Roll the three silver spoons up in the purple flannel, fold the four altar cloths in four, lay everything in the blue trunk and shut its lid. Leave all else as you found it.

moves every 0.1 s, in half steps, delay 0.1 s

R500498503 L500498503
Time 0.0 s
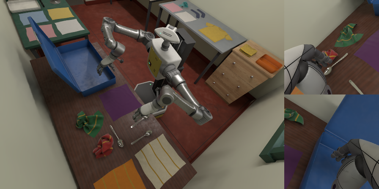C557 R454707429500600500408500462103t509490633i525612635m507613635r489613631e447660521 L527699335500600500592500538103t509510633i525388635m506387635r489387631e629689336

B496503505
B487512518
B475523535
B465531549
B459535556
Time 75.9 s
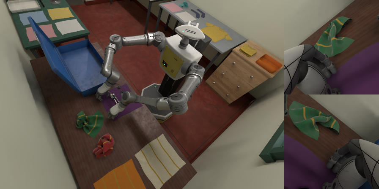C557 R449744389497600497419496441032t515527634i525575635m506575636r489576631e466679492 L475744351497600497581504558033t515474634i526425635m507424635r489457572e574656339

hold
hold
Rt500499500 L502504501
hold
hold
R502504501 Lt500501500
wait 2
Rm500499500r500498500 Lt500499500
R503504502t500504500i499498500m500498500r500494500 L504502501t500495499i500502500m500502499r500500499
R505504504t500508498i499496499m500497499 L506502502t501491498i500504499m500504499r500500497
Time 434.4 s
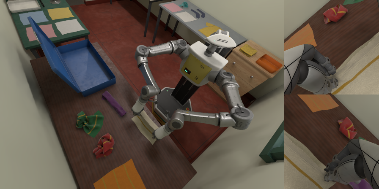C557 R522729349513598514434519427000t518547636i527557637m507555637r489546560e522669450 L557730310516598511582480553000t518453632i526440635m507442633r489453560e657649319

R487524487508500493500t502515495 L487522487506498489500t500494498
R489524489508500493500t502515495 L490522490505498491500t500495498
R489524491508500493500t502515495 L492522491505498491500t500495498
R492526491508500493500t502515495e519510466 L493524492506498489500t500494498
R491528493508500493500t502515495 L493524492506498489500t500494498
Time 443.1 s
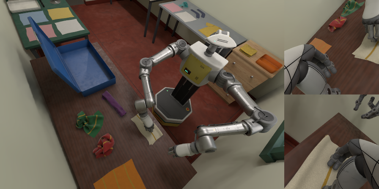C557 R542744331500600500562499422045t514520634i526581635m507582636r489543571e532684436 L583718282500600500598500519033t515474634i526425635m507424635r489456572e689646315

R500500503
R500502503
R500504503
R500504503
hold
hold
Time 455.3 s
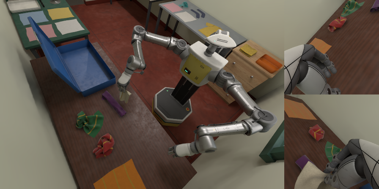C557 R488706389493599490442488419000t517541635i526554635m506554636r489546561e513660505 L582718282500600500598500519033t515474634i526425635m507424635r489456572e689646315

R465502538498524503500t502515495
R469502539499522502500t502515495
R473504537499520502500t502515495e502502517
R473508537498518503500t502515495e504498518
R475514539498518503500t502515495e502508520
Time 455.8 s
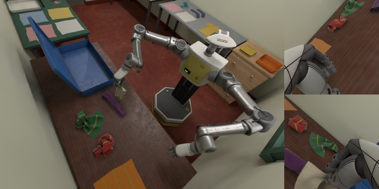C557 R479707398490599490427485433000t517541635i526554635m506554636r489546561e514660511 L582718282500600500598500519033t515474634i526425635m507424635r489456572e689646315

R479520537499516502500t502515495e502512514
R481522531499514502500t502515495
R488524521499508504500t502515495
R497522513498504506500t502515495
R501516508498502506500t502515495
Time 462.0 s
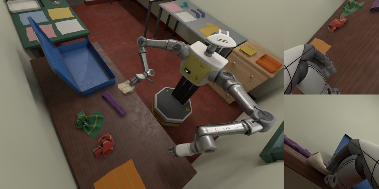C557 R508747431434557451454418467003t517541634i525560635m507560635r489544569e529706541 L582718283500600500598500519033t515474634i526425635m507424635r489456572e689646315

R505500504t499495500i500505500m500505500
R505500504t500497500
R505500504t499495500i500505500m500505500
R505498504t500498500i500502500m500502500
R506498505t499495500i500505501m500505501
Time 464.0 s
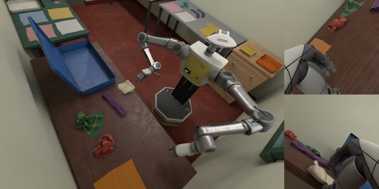C557 R524735436445571456445430456041t514522634i525579635m507580635r489544571e529697546 L582718282500600500598500519033t515474634i526425635m507424635r489456572e689646315

hold
hold
hold
Re511520509
Re524540521
Re533552526
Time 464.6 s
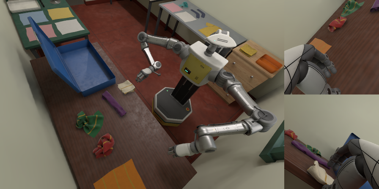C557 R523735436445571457444430455041t514522634i525579635m507580635r489544571e531700548 L582718282500600500598500519033t515474634i526425635m507424635r489456572e689646315

Re537558524
Re541562522
Re545564520
Re550568517
R503498500t500501500i500499500m500499500e553570511
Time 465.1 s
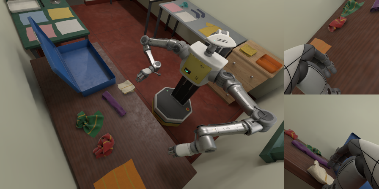C557 R523735436445572457444430455041t514522634i525579635m507580635r489544571e543716554 L582718282500600500598500519033t515474634i526425635m507424635r489456572e689646315

R502482481502500497500e519556479 L497500500
R502464456507500491500i500500501e497568436 L490502497501498498500
R502468458507498491500t500502500i500501500e498564438 L485504493501496498500
Rt501507499i500498500m500498500r500500499e506536469 L488504493501496498500
Rt500501500i500498500m500499500r499500500 L494500498
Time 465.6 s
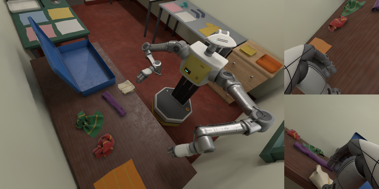C557 R523731429450576460441435452039t514524634i525579635m507579635r489544571e546730546 L580719281501600501598499521033t515474634i526425635m507424635r489456572e685647314

Rt500499500r500500501
R502498501r500500501
hold
Rt500499500
hold
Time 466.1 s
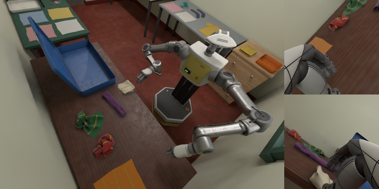C557 R524731429449576459441435452037t514524634i525577636m507578635r489543572e546730546 L579719281501600501598499521033t515474634i526425635m507424635r489456572e685647314

B501500500
B507498503
B517496506
B528494510
B538492513
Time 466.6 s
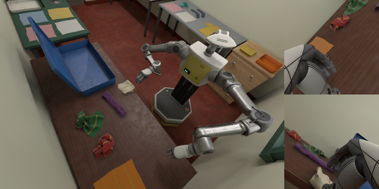C557 R521730426449576458442435452037t514524634i525577636m507578635r489543572e539730540 L578718278501600501597499522033t515474634i526425635m507424635r489456572e681647312

B546491516
B552490518
B555489520
R503498502 B558488521
B558488521
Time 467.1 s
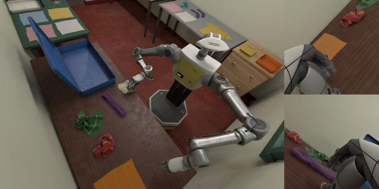C557 R501731402452576456445435448037t514524634i525577636m507578635r489543572e511730518 L567719259501600501596499528033t515474634i526425635m507424635r489456572e668647299

B557488520
B553489519
B548490517
B541492514
B532494511
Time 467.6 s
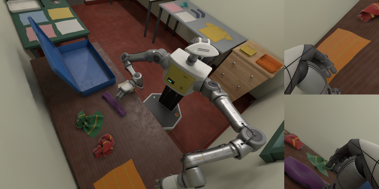C557 R481731377456576452448435444037t514524634i525577636m507578635r489543572e485730494 L557719238501600501594499535033t515474634i526425635m507424635r489456572e656647285

B522495508
B511497504
hold
hold
hold
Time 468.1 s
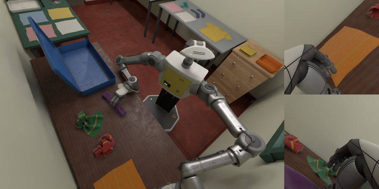C557 R476730369457576451450435443037t514524634i525577636m507578635r489543572e479730488 L555718232501600501593499537033t515474634i526425635m507424635r489456572e654647282

hold
hold
hold
hold
hold
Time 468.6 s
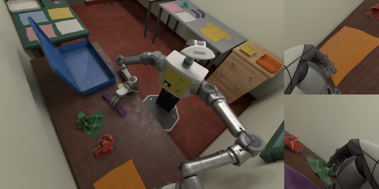C557 R476731369457576452450435443037t514524634i525577636m507578635r489543572e479730488 L555719232501600501593499537033t515474634i526425635m507424635r489456572e654647282

hold
hold
Re485482496
R502498501e465454493
Re455438490
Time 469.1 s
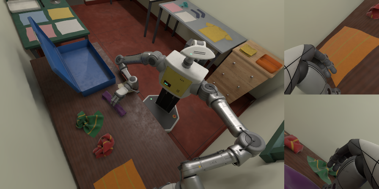C557 R476731369456576451450435443037t514524634i525577636m507578635r489543572e476726488 L555719232501600501593499537033t515474634i526425635m507424635r489456572e654647282

Re462444490
hold
hold
hold
R502492484501498498500t500503500i500497500m500497500e554594484
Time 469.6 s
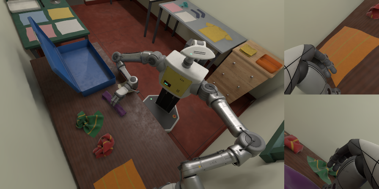C557 R476731369456576452450435443037t514524634i525577636m507578635r489543572e471719487 L555719232501600501593499537033t515474634i526425635m507424635r489456572e654647282

R500486474504500495500t500504500i500498500m500499500r500500499e584646464
R498490483t500502500i500498500m500498500e566606465
Rt500503500i500498500m500498500e525538481
Rt500499500i500499500m500499500
Rt500499500
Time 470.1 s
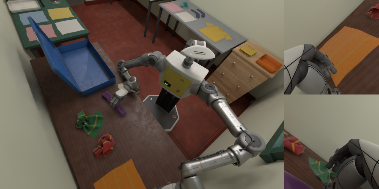C557 R476729366458578453448437442030t515528634i525574636m507574635r489543571e483739481 L555719232501600501593499537033t515474634i526425635m507424635r489456572e654647282

Rt500499500
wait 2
R502490501e500492497 L500490503e496494499
R502476501e500478497 L500476503e496480499
R502460501e500462497 L502460501e496466499
R500450503e498454496 L502448501e496456499
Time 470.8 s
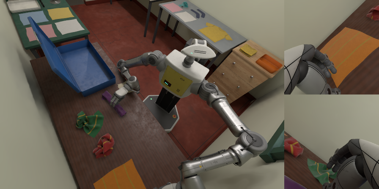C557 R476724365458578453448437442032t515526634i525574636m507575635r489543571e483734481 L555714232501600501593499537033t515474634i526425635m507424635r489456572e654643282

R500444503e495452493 L502442501e496454499
R500446503e495454493 L500446503e496456499
R502454501e498456496 L500454503e496460499
R502456501e498456496 L500454503e496460499
R502458501e500458497 L502456501e496460499
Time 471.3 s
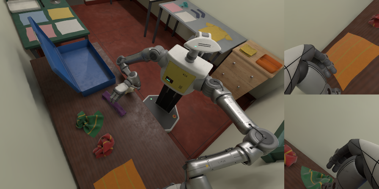C557 R476711366458578453448437442032t515526634i525574636m507575635r489543571e482722481 L555701232501600501593499537033t515474634i526425635m507424635r489456572e654631282

R502458501e501458498 L502456501e494460498
R502464501e503458502 L500462503e494462498
R500474503e505466504 L500474503e492468497
Re503484502
hold
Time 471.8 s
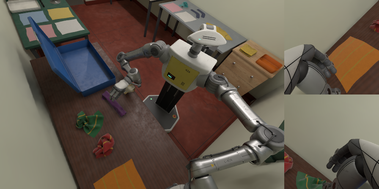C557 R476704366458578453448437442032t515526634i525574636m507575635r489543571e483713482 L555694232501600501593499537033t515474634i526425635m507424635r489456572e653622282

R500498500 L502498501
hold
hold
R496504489
R488510473
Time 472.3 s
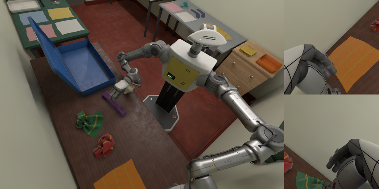C557 R476704365458578453448437442032t515526634i525574636m507575635r489543571e483714481 L555694232501600501593499537033t515474634i526425635m507424635r489456572e654622282

R484514465
R486516466
R486514469
R486514469
R485514468e494502472
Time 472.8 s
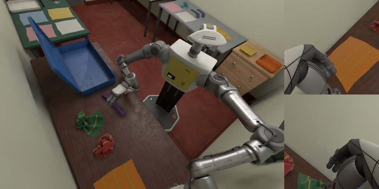C557 R472709355458578453448437442032t515526634i525574636m507575635r489543571e483717473 L555694232501600501593499537033t515474634i526425635m507424635r489456572e654622282

R485514468
R485516468
R486514469
R492508481
hold
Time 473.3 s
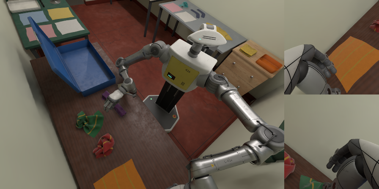C557 R468713347458578453448437442032t515526634i525574636m507575635r489543571e482718467 L555694232501600501593499537033t515474634i526425635m507424635r489456572e654622282

hold
hold
Re490490500
Re462458500
Re434422499
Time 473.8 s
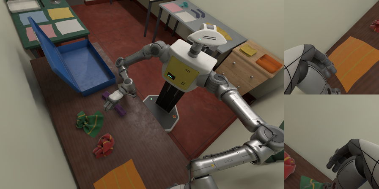C557 R468713347458577453448437442032t515526634i525574636m507575635r489543571e479715467 L555694232501600501593499537033t515474634i526425635m507424635r489456572e654622282

Re427404496
Re430398488
Re437398483
R502498501e446402478
Re454406474
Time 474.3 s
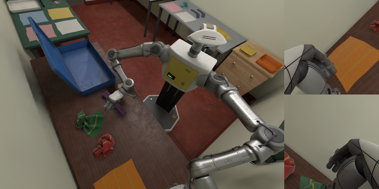C557 R468713347457577453448436443032t515526634i525574636m507575635r489543571e463690465 L555694232501600501593499537033t515474634i526425635m507424635r489456572e654622282

Re461408469
Re465410467
Re471414462
Re477418461
Re482420458
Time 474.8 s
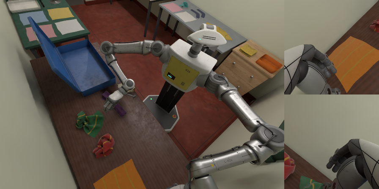C557 R468713347458577452448436443032t515526634i525574636m507575635r489543571e454667456 L555694232501600501593499537033t515474634i526425635m507424635r489456572e654622282

Re486422456
Re490426454
Re494444465
hold
R500498503
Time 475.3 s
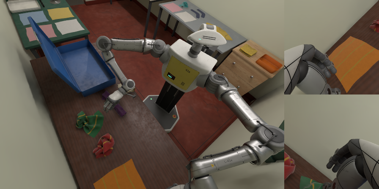C557 R468712347458577452448436443032t515526634i525574636m507575635r489543571e452652448 L555694232501600501593499537033t515474634i526425635m507424635r489456572e654622282

hold
hold
R516500470507498495500i500501500m500501500 L497506500500498500500
R531504438513498490500t500499500i500502500 L494514498500496500500t500501500i500499500m500499500
R542504421514498488500m500501500e507500407 L492520494501496498500
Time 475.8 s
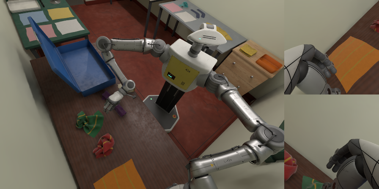C557 R471713341461581456447441439033t515526634i525575636m507576635r489543571e453653441 L554695232501600501593499538033t515474634i526424635m507424635r489456572e653622282

R541504423514500488500t500498500m500501500e511496409 L491520493500496497500t500502500i500499500m500499500
R538504428514498488500i500501500m500501500e514492414 L491518495
R539504431514498488500m500501500 L491516498498496499500i500499500m500499500
R538506433514498488500t500499500i500501500m500501500 L491520498t500501500
R536506432513500487500t500499500i500501500m500502500 L491520495501496498500t500501500i500498500m500498500
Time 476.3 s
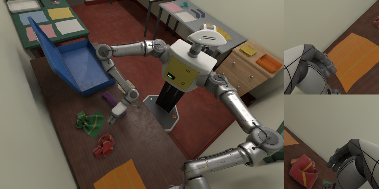C557 R481716322471590467442456432036t514525634i525577636m507577635r489543571e456652420 L552701230503600501591497541036t514476634i526423635m507423635r489456572e648625281

R535508433513500487500t500498500i500502500e524498430 L491524495501496498500t500501500
R535510436513498490500e527494430 L491524495501496498500t500502500
R534508438513498490500m500501500e529490434 L492524497498496499500i500499500m500499500
R534510440511498489500t500499500i500501500m500501500e531498435 L491524498498496499500
R534506440511498489500t500499500e533496439 L488522496498496499500
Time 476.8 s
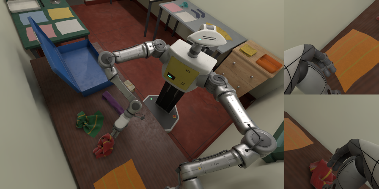C557 R490719305481596478438471427040t514523634i525579636m507579635r489543571e463650402 L549708228504600502590496544040t514478634i526421635m507421635r489456572e644628280

R535514443511498489500 L491528495501496498500
R534510440511500489500 L488526496501496498500
R537514440514500488500 L488530496501496498500
R537514437514498488500e549504434 L488530493500496497500
R538514436514498488500e555504434 L489534494500496497500
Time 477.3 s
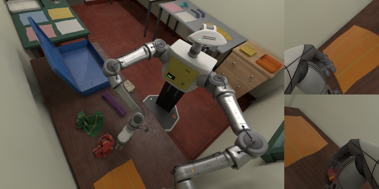C557 R500724289491599491437488423041t514522634i525579636m507579635r489543571e474651386 L546716226506600504588493547041t514478634i526421635m507421635r489456572e638633279

R537516437513500487500e558506436 L489536494500496497500
R538518438513500487500 L487536494500496497500
R535518443511498489500 L488534493500496497500
R531520448510498490500 L489534494501498498500
R526520457509500492500 L491532498501498498500
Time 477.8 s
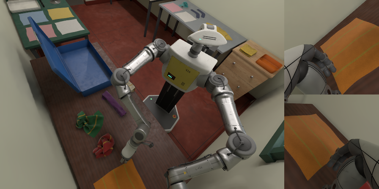C557 R510729273503600504437505422041t514522634i525579636m507579635r489543571e489653371 L543726223508600505586491550041t514478634i526421635m507421635r489456572e631640278

R522520466508500493500 L493534499
R515518478505500497500 L494530501498498499500
R508518486501500498500 L497528500
R504520495 L498526503e476522501
R502522501500500500500 L499524504500500500500
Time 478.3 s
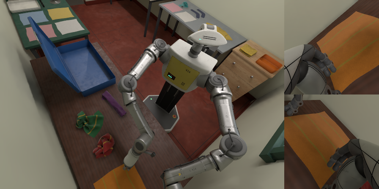C557 R514735267506599509437511423041t514522634i525579636m507579635r489543571e498658366 L542735222509599505585490551041t514478634i526421635m507421635r489456572e626646279

R498520503 L499520504
R499520504 L499522504
R502520504 L500520503
R500522503 L502520504
R500522503e514514496 L502518504
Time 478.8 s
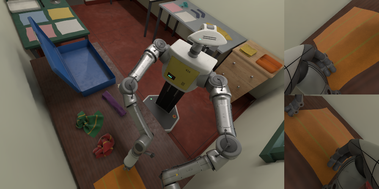C557 R514741267506599509437511423041t514522634i525579636m507579635r489543571e500662365 L542741222509599506585490551041t514478634i526421635m507421635r489456572e625650279

R499520504 L502516504
R499512504 L501510506
hold
hold
L500496503
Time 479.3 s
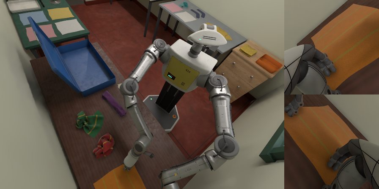C557 R514744267506599509437511423041t514522634i525579635m507579635r489543571e500664365 L542744222509599506585490551041t514478634i526421635m507421635r489456572e624651279

hold
Ri501501500
L501500506
L501502506
hold
L500502503
R500502503 L500504503i500499500
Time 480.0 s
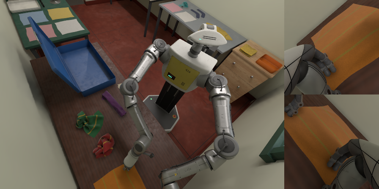C557 R514744267506599509437511423041t514522634i526579635m507579635r489543571e500664365 L542744222509599505585490551040t514478634i526421635m507421635r489456572e624652279

Ri500501500 L502504504m500499500
Li500498501
Ri500502500 L502504504
Lm500498501
Lm500499500
R503502505i500502501 L505504507
R514502514m500501500 L516504515i500497500
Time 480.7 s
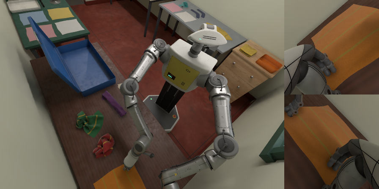C557 R514744267506599509437510423041t514522634i526580635m507579635r489543571e501664365 L542744222508600505586491551041t514478634i526421635m507420635r489456572e624652279

R525500523 L531502525
R535500527 L539500531i500499500m500501500
R536500528501500498500i500499500 L541500532
R536500528 L540498534i500501500
R533498529i500498500 L540498534i500502500
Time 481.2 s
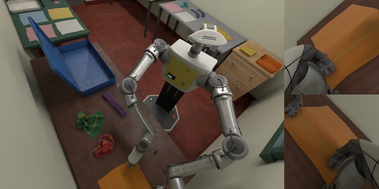C557 R522744272506599508437510423042t514522634i526581636m507580635r489543571e498663367 L551744228508600505586490551042t514478634i526418635m507421635r489456572e636647278

R533498529m500499500 L539498531
R533498529i500498500 L539498531501500498500i500502500
R535498527 L538500533
R533498526 L536498531
R533498526 L536500531
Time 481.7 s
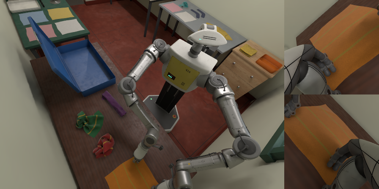C557 R530744279506599508437511423041t514522634i525579636m507579635r489543571e497664367 L561744236509599505585490551041t514478634i526420635m507421635r489456572e648646278

R530500526498500499500 L536502528
R519500518 L522500520
R507500508 L510500510501500498500
hold
Ri500501500
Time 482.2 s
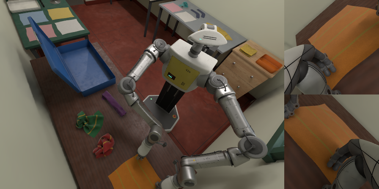C557 R535744282507599508437510423041t514522634i525579636m507579635r489543571e496665368 L566744239509599506585489551041t514478634i526421635m507421635r489456572e654645279

hold
B494502498
B482504493
B469507488
L505500509 B458510484
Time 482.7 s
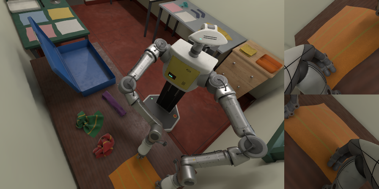C557 R537744287507599507436510424042t514522634i526581636m507579635r489543571e500664374 L567744244509599506586489549041t514478634i525421635m507421635r489456572e657645282

Ri500499499 B448513481
B441515478
B437516476
Li500499500 B436516475
Ri500500501 B437515475
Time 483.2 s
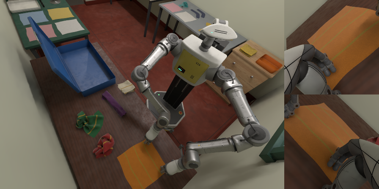C557 R552744312507599507430510429041t514522634i526580635m507579635r489543571e522665401 L578744267510599505590489542041t514478634i525420635m507421635r489456572e670645297

B442514477
B448513480
B457511484
Li500500501 B468508488
B481505493
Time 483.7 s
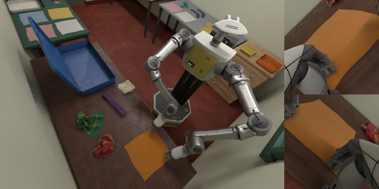C557 R565744332508599506425510434041t514522634i526580636m507579635r489543571e541665423 L588744285510599504593489536041t514478634i525420635m507421635r489456572e681646309

hold
Li501501500
hold
hold
Ri500503500
